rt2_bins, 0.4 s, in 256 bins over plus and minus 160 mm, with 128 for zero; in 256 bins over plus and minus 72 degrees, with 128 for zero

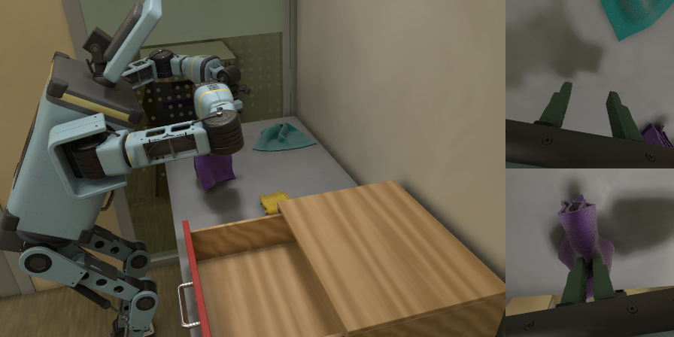R 426 -35 134, 0 0 -100, 3 -100 0, 10. L 571 183 105, 0 0 -100, 14 -99 0, 46. Base. Camera 141 -1302 793, 28 82 -50, 94 -35 -5

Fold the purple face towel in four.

0 108 89 152 128 128 117 242 128 128 128 128 128 128 148 128 128 128
